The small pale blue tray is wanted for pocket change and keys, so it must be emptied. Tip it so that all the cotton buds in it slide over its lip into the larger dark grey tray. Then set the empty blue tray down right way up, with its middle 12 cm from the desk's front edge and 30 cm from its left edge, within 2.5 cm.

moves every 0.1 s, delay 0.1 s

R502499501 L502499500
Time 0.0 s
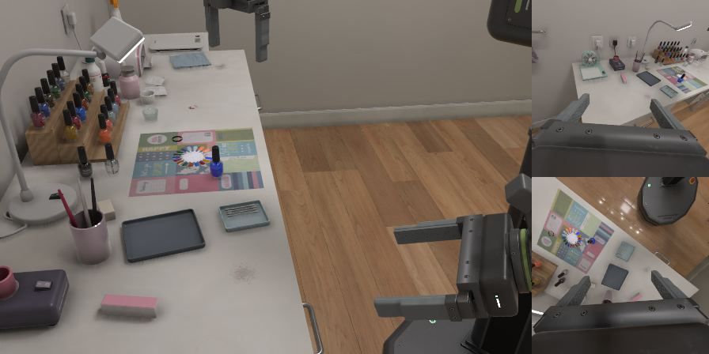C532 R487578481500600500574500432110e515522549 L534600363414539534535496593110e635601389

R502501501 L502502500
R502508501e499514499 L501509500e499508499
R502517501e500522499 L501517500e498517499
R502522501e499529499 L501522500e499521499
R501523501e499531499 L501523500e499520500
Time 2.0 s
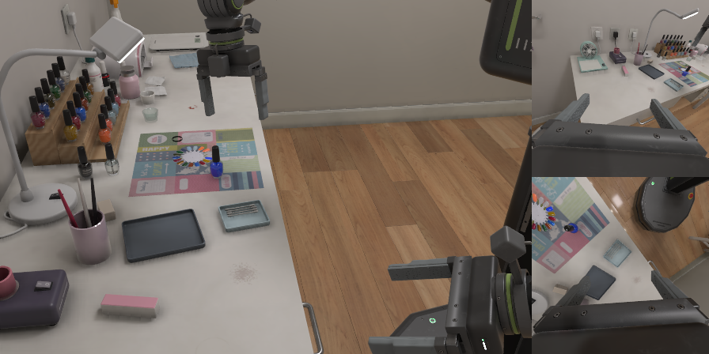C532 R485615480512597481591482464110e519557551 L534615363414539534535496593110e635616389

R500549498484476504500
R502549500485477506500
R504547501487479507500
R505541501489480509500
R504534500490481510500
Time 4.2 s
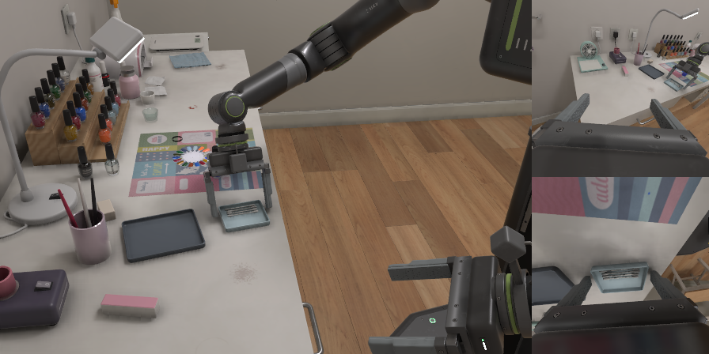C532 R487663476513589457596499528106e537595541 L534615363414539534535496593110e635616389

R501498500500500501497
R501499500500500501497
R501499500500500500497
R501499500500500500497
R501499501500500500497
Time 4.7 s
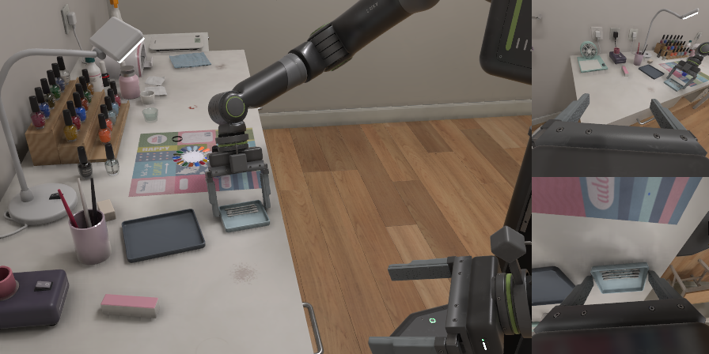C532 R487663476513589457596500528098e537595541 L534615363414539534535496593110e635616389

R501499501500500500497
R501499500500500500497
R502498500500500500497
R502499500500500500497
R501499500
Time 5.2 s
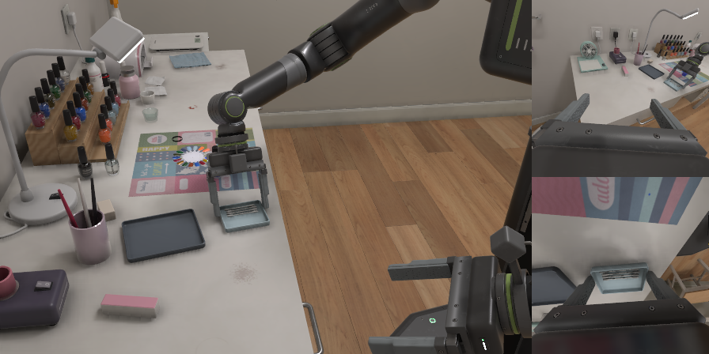C532 R487663476513589457596499528094e537595542 L534616363414539534535496593110e635616389

R501499500500500500497
R501499500500500500497
R501499500500500501497
R501499500500500501497
R502499500500500500497
R501495500500500500497
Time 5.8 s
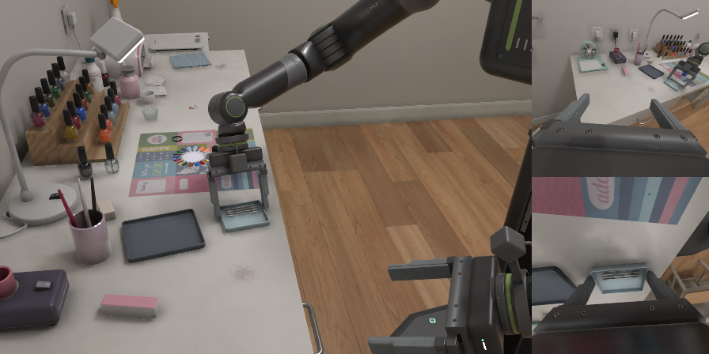C532 R487663476513589457596500528093e537595542 L534615363414539534535496593110e635616389

R501487500500500500497
R501482500500500500497
R501482500500500500497
R501487500500500500497
R502494500500500500497
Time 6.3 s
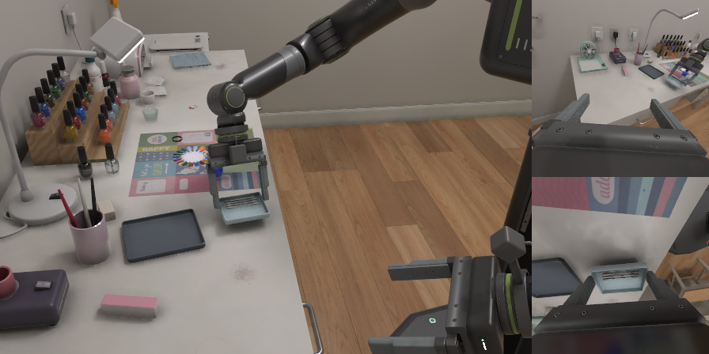C532 R486656476513589457596500528093e535591545 L534615363414539534535496593110e635616389

R502498500500500500497
R501499501500500500497
R501499501499500500497
R501499500500500500497
R498498500501500501497
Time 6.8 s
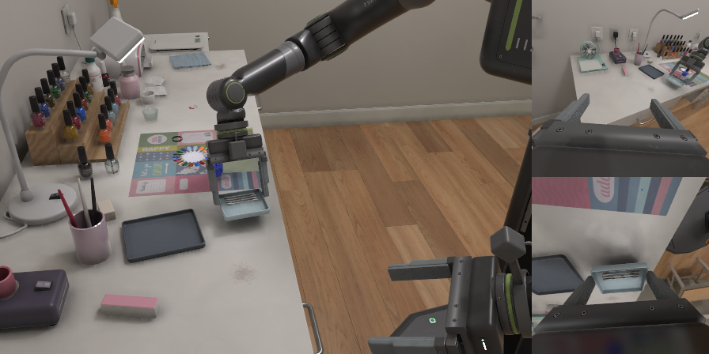C532 R487656476513589456596500528093e535590545 L534616363414539534535496593110e635616389

R492496499503499503497
R486494498507498506497
R480492497510497509497
R476490496513496511497
R472488496516495513497
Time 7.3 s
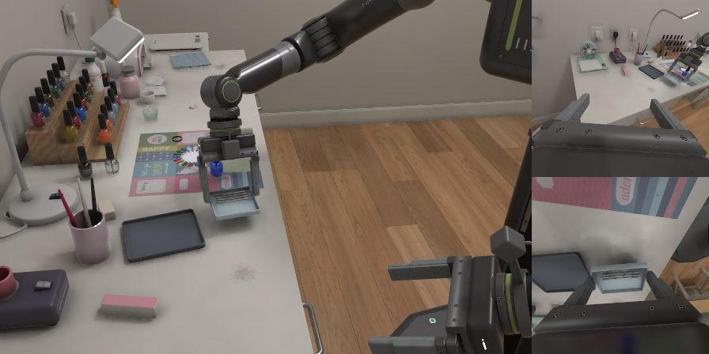C532 R479653475505595468595506532093e530592539 L534616363414539534535496593110e635616389

R470488495518495514497
R468489495518496515497
R467491494518495515497
R467492494518495515500
R469494493518495515497
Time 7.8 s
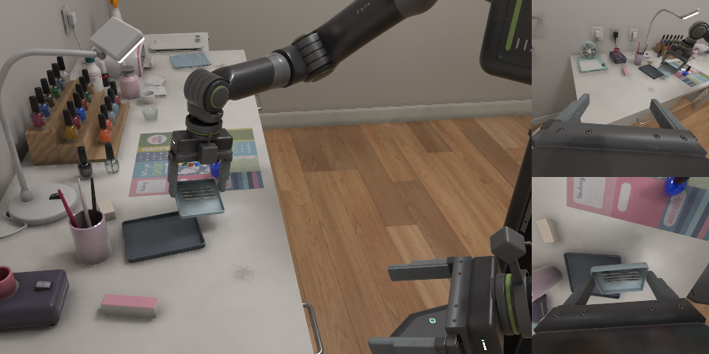C532 R460648472480598500588518545093e524598520 L534616362414539534535496593110e635616389

R472495492518495515500
R477496491519495515500
R482497491518495515500
R488497492518495515500
R494498492517495514500
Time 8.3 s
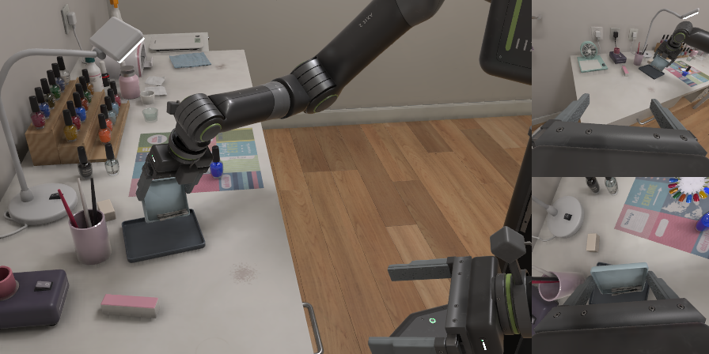C532 R446646467453583529577523559093e527606500 L534616362414539534535496593110e635616389

R500499493517495514500
R504498493516495513500
R506499494515495512500
R506499494515496512500
R506500494515496512500
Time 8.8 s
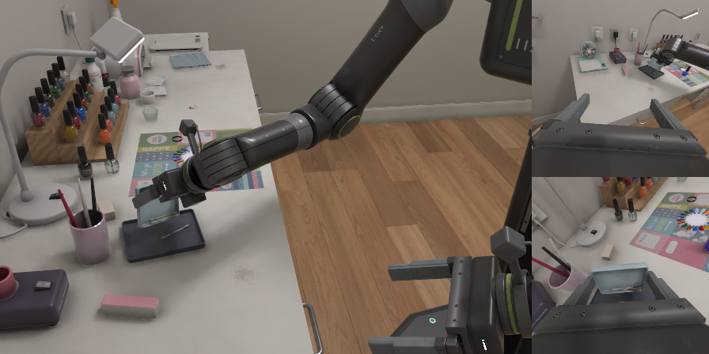C532 R447646463432558546566519573093e538614489 L535616363414539534535496593110e635616390

R506499494514496512500
R506499495514496512500
R506499495514496512500
R506500494514496511500
R506500494514496511500
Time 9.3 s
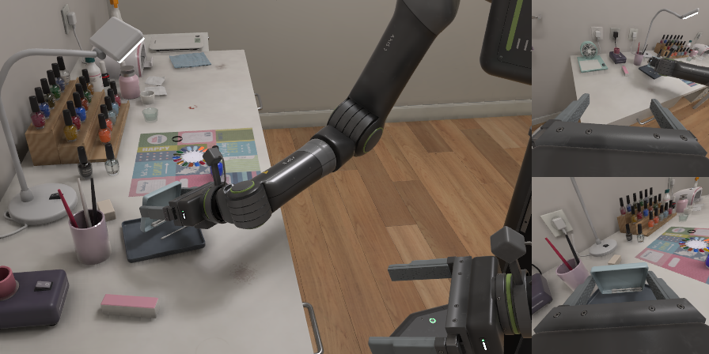C532 R449646460419527552556512582093e546617481 L534616363414539534535496593110e635616390

R506501495514496511500
R506502495513496511500
R505501496510497509500
R504500497507498506500
R503500499504499504500
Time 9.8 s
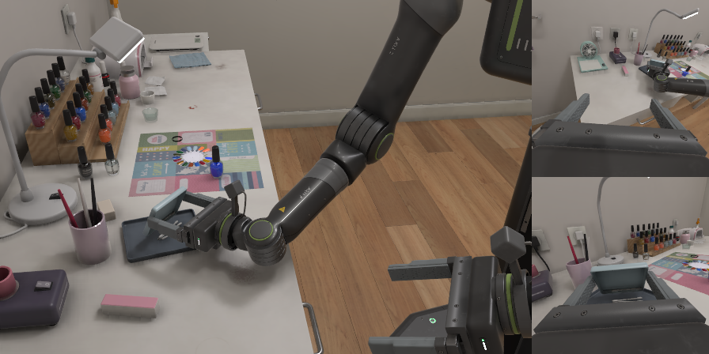C532 R452648457413500549549502587093e548617476 L534616362414539534535496593110e635616390

hold
hold
hold
hold
hold
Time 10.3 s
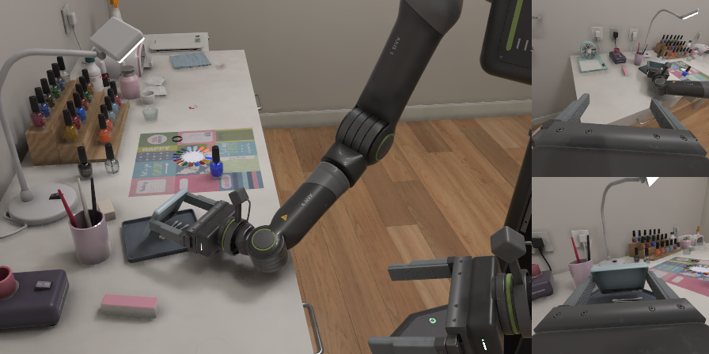C532 R452648457413496549549501587093e548617475 L534615363414539534535496593110e635616390

R502497501
hold
hold
hold
R502497499497501499500
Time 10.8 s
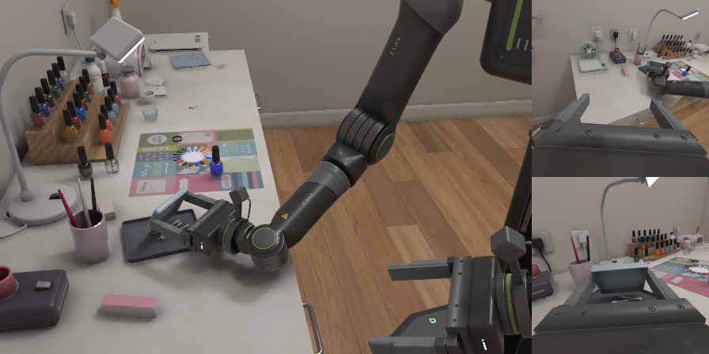C532 R452648457413496549549501587093e548617476 L534616363414539534535496593110e635616390

R503495497494503498500
R505493496490505497500
R505491494485507497500
R507491492482508496500
R509491490480509496500
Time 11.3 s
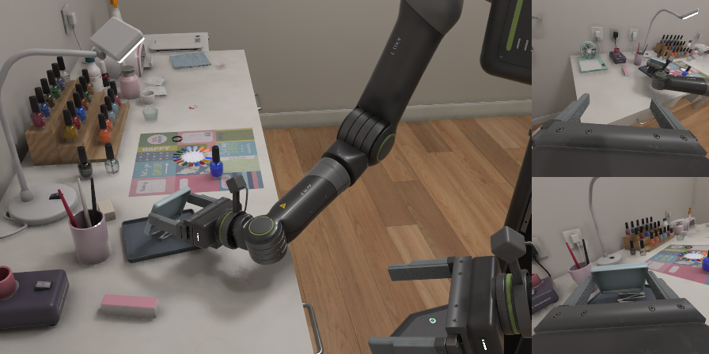C532 R455644454420517557560520578093e548617474 L534616362414539534535496593110e635616390

R511491487478510495500
R512493485478510495500
R513495484479510495500
R513496483479510495500
R514497482478510495500
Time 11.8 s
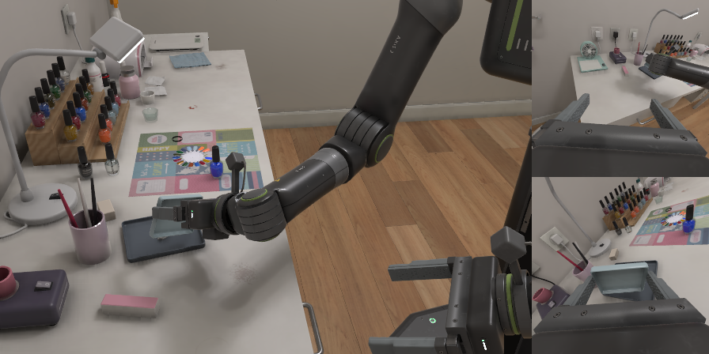C532 R461642445434549558575541551093e545615469 L534616362414539534535496593110e635616390

R515498481478509495500
R516499481479509495500
R517500481479510495500
R517501480478510495500
R517502479478509495500
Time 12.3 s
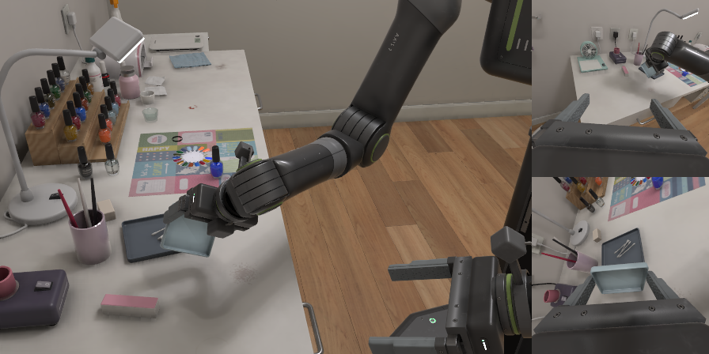C532 R469642434448573544585548521093e543613467 L535616362414539534535496593110e635616390

R516504480479509495500 L501499501
R516506481479510494500
R516507481478510494500
R516507482478509495500
R515508483479509495500
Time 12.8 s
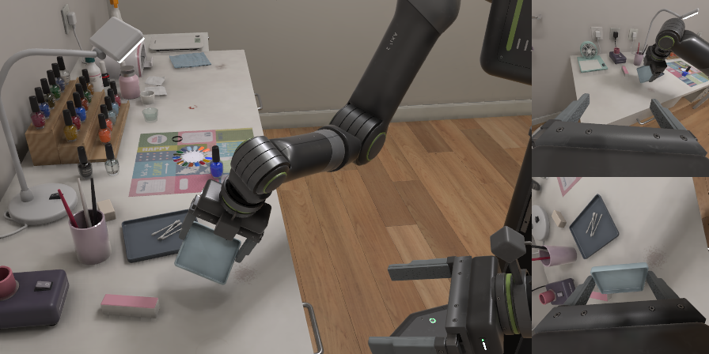C532 R477646423463591517590540485093e542613470 L534616363414539534535496593110e635616390

R515509483479510495500
R513512485478510495500
R512514486478509495500
R511517489478509495500
R509519491479509495500
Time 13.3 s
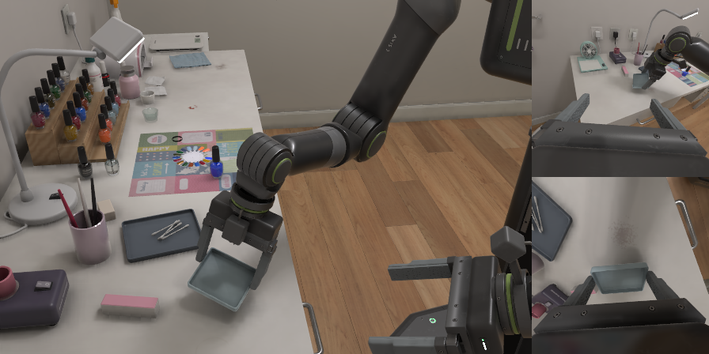C532 R484653415472595484588518456093e545617479 L534615363414539534535496593110e635616390

R508520493481508496500
R506518495484507497500
R504514497489505498500
R503511498494502499500
R502507500
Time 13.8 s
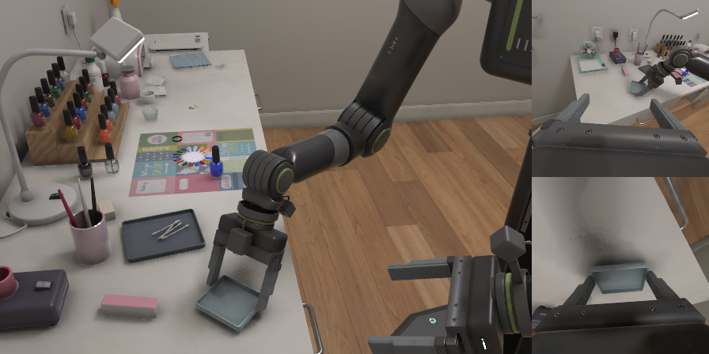C532 R487663412475590464583500444093e549619487 L534615363414539534535496593110e635616390

R501501500499500500500
hold
hold
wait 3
R501500499
hold
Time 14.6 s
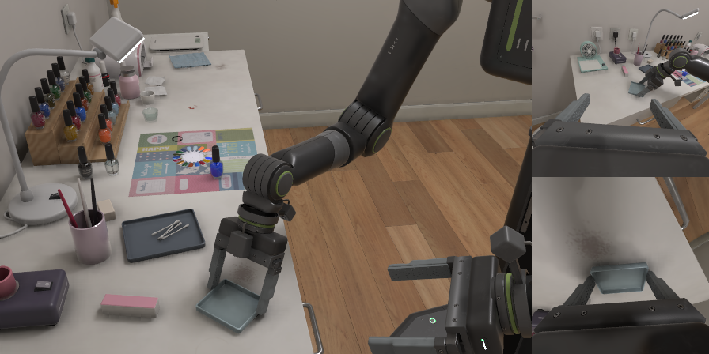C532 R487663412475589463583500444093e549619487 L534615363414539534535496593110e635616390

hold
hold
R501500500501500500517
hold
hold
R501500501500500501500
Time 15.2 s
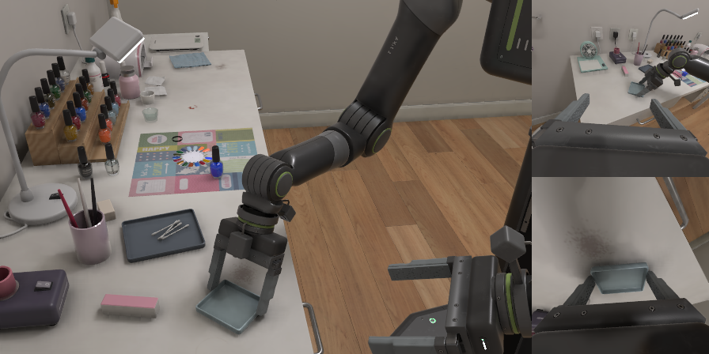C532 R487664412475590463583500444108e549619487 L534616363414539534535496593110e635616390

hold
hold
R502494501
R503487502
R504478505
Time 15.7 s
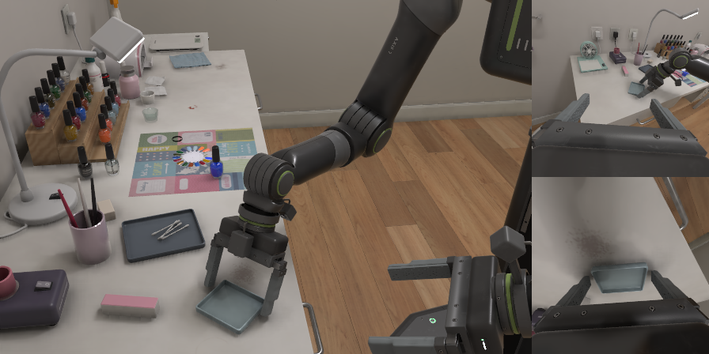C532 R487661412475589463583500444110e549619488 L534615363414539534535496593110e635616390

R506469508
R507463509
R507462510
R507468509
R506478507
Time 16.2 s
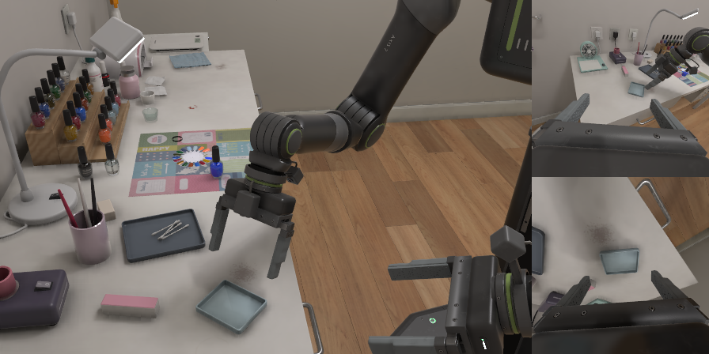C532 R490643417474589463583500444110e546618493 L534615363414539534535496593110e635616390

R504487504
hold
hold
hold
hold
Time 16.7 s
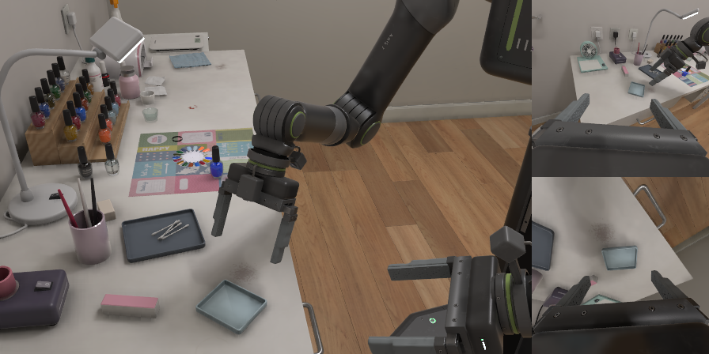C532 R491640418475589463583500444110e545618494 L534616363414539534535496593110e635616390

hold
hold
hold
hold
hold
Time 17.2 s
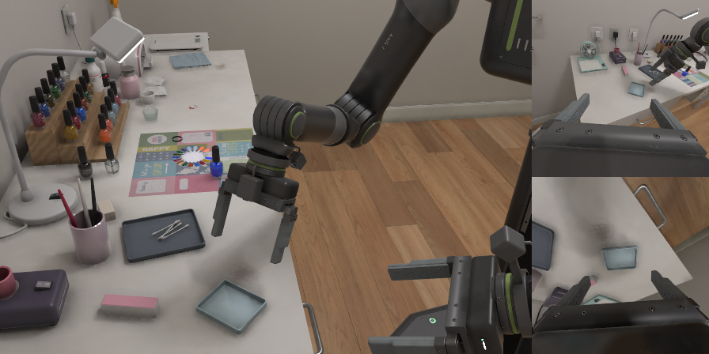C532 R491640418475589463583500444110e545618494 L534615363414539534535496593110e635616390

done
